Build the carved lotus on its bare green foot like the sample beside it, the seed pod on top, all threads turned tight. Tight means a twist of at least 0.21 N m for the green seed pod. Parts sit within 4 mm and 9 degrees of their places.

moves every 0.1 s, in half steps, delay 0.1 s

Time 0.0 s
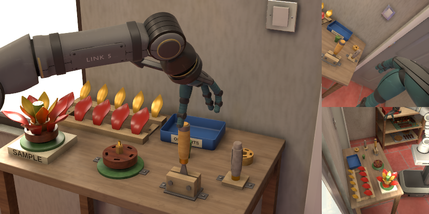C525 R516611475500600500569500572081t513490603i518589604m503590605e426579434

hold
B503500502
B512499508
B526498516
B539497525
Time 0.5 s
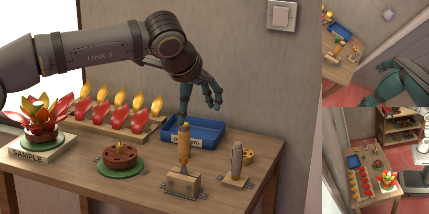C525 R517611478501600500568500573081t513490603i518589604m503590605e427579436

B550497532
B558497537
R501500501 B564497541
B567497543
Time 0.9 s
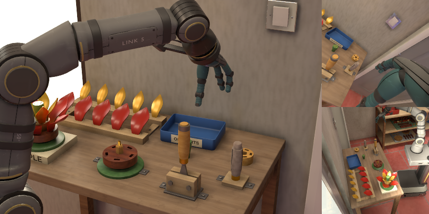C525 R527611504500600500561500579081t513490603i518589604m503590605e440579451

B568497544
B566497542
B561498539
B553498534
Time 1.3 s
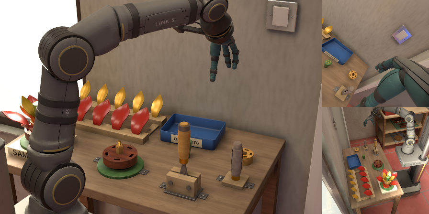C525 R535611538500600500551500586081t513490603i518589604m503590605e455579474

B543498528
B532498521
B519498512
hold
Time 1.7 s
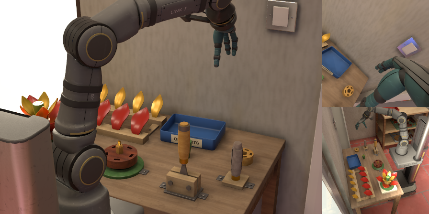C525 R538612559500600500544500590081t513490603i518589604m503590605e463579491

hold
hold
hold
hold
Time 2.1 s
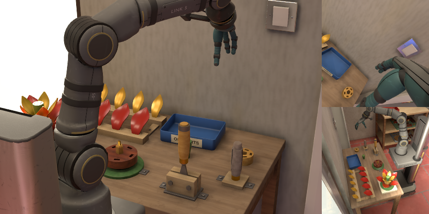C525 R538611559501600500544500590081t513490603i518589604m503590605e464579493

R518504511500494500500t500503501i500497501m500496500
R535510520500488500500t500504501m500498500
R557536532500480500500t500502501i500498501
R569564540500474500500t500503501i500497501m500499500
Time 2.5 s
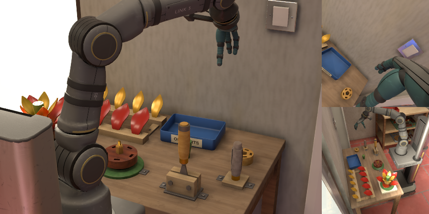C525 R540612561500600500541500591081t513492604i518587605m503587605e466579495

R568600541500472500500t500501500i500499500m500498500
R561628537500474500500t500501500
R550648528501480501500m500499500
R539660522501484501500t500499500
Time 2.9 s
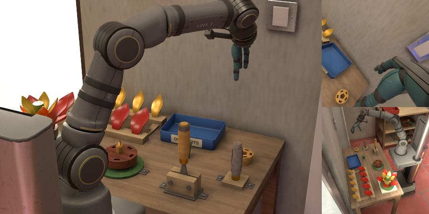C525 R550627567500600499528501596078t513494604i518583606m503586605e477584503

R529664517500488500500
R521666514501490499500
R514664509
R510660505500496500500
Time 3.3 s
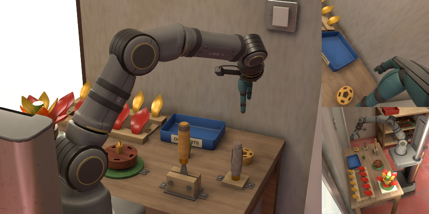C525 R555652570500600500521500598078t513493604i518582606m503586605e484589507

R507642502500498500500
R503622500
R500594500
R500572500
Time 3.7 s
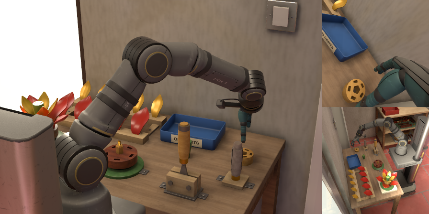C525 R556674570500600500519500598078t513493604i518582606m503586605e491595509

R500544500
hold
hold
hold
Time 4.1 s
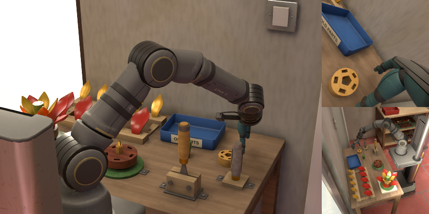C525 R556681570500600500519500598078t513493604i518582606m503586605e494598510

hold
R490500498500490500500
R480500496500478500500
R466502493500462500500
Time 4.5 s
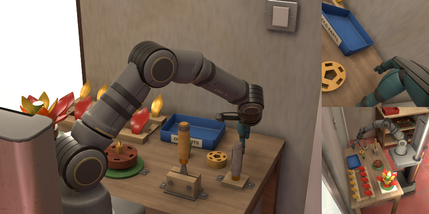C525 R555682570500600500517500598078t513493604i518582606m503586605e494598510

R454502491500448500500
R447504486500440500500
R443504488500438500500
R451504488500446500500
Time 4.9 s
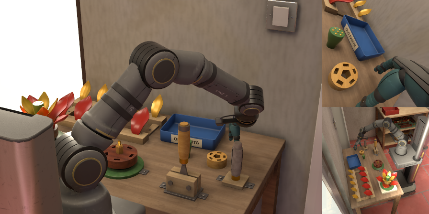C525 R549682568500600500491500600078t513493604i518582606m503586605e495598508

R461502493500456500500
R476502495
hold
R496500498499494501500
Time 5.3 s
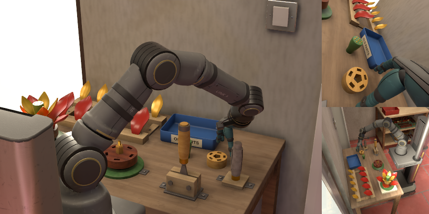C525 R543682567501600500469500595078t513493604i518582606m503586605e495598507

hold
hold
hold
R494500500500492500500
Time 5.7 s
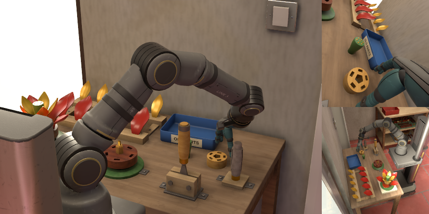C525 R542683567500600500467500595078t513493604i518582606m503586605e495598508

R487500498501484499500
R479500498503472500500
R475500496501464501500
R475498496501464501500
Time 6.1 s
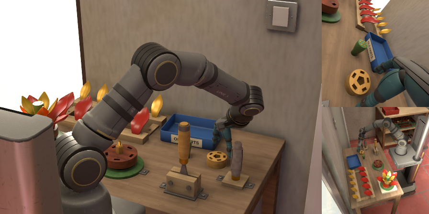C525 R540683567500600500459500591078t513493604i518582606m503586605e496598508

R479498498500468500500
R485500498
R492500500500488500500
hold
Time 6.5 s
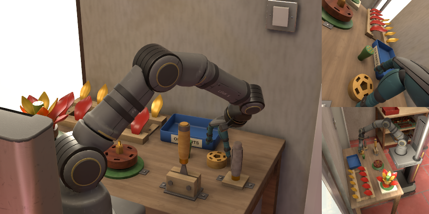C525 R537683566500600501445500584078t513493604i518582606m503586605e496599508

hold
hold
R500518503
R500538503
R500554503
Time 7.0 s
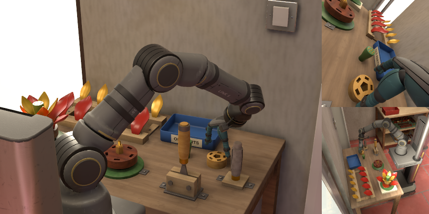C525 R537683566500600501444500583078t513493604i518582606m503586605e497600508

R500556503e512524516
R500542500e508518515
Re504510510
hold
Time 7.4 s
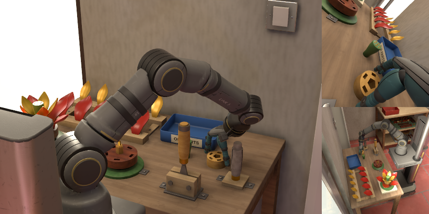C525 R537691567500600501444499583078t513493604i518582606m503586605e499603510

R500502500
hold
hold
Rm500492500
Rt502509502i501495501
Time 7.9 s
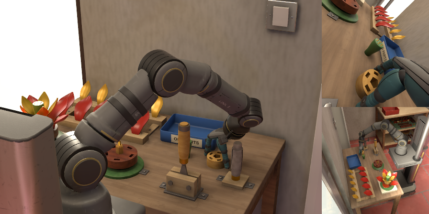C525 R537692567500600501444499583078t513493604i518582606m503586605e499603511

Rt502515503i501492502m499492501
Rt502515503i501492502m499494501
Rt501511501i501495501m500495501
Ri500494500m500494500
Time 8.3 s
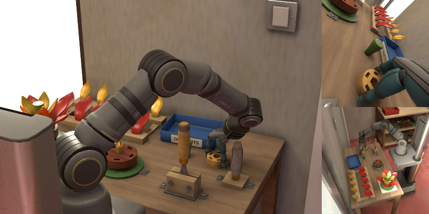C525 R537692567500600501444499583059t514504607i519575608m503576606e499603511

Rt500503500i500492501m500494500
Rm500494500
Rt500503500i500495500m500494500
Rt501505500i500497500m500494500
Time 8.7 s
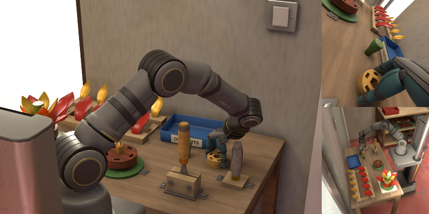C525 R537692567500600501444500583055t514503606i519572608m503570606e499603511

Rt501507501m501494500
R500500500497500500500
hold
Ri500496500
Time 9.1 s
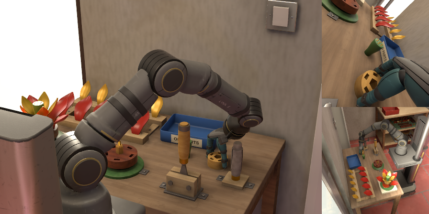C525 R537692567500600500444500583055t515501606i519570608m503567607e499603511

R500500500500500500500
R500498500
R500490500i500498500e501490499
R500474500e501474499
R500458500e501458499
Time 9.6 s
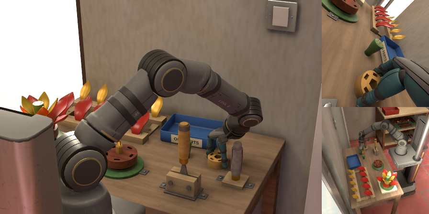C525 R537692567500600500444500583055t515500606i519569609m504567607e499603511

R500452500e500452500
R500458500e500458500
hold
hold
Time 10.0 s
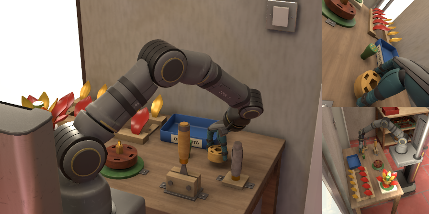C525 R537685567500600500444500583055t515500606i520569609m504567607e499597511

hold
hold
R488484505500498500500
R474468510500492500500
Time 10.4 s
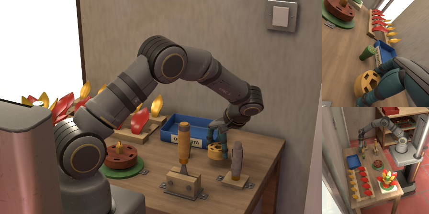C525 R537684567500600500444500583055t515500606i520569609m504567607e499595511

R452448522500474500500
R434434531500454500500
R413428536500434500500
R395430534500422500500
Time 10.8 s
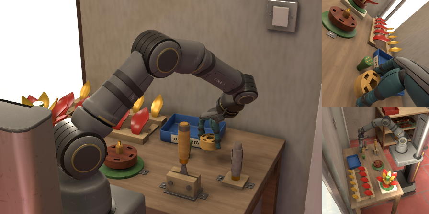C525 R530677570500600500433500574055t515500606i520570609m504567607e496592511

R383438526500414500500
R372446517499412501500
R365456507499410501500
R360464495499410501500
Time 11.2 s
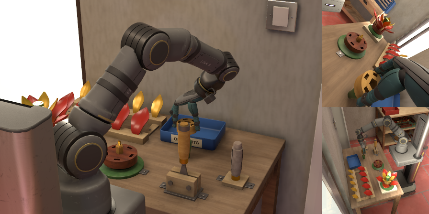C525 R512667574501600500407501538055t515500606i520570609m504567607e490589514

R355472484499410501500
R351480474499410501500
R350488464499412501500
R353498455500414503500
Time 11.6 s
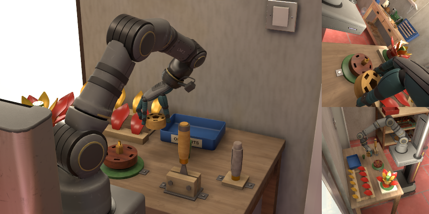C525 R489663572501600500400501490055t515501606i520570609m504567607e482584515

R372512452500428503500
R399524454499446501500
R435536467500466500500
R467540482
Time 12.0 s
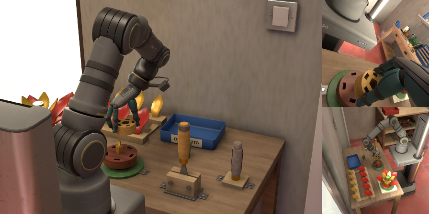C525 R470665565500600500411500454055t515501606i520570609m504567607e475580514

R488532492
hold
hold
R501502499
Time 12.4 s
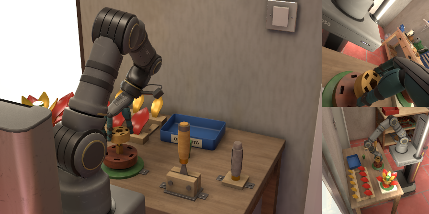C525 R467670564500600500414500450055t515501606i520570609m504567607e474581515

hold
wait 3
R500508500501500501500
R500518500503500503500
R500522500
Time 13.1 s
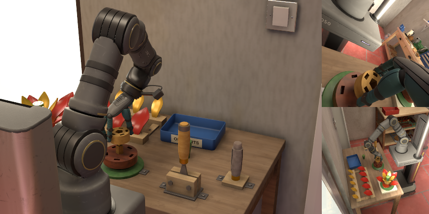C525 R467670564500600500413500450055t515501606i520570609m504567607e474581515

R500520500503500503500
R500514500
R500510500
R500512500
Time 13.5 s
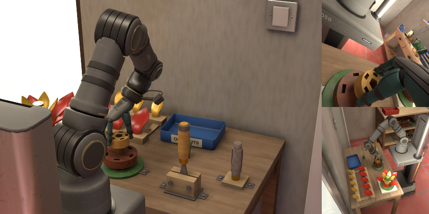C525 R467673564498600501413499450055t515501606i520570609m504567607e475582516

R500512500
R500510500
hold
hold
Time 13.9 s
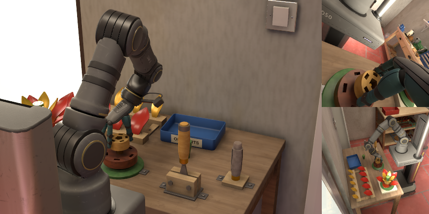C525 R466675564498600502413499450055t515501606i520570609m504567607e476582517

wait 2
R503502500
R503506500
R503510500
R501514499
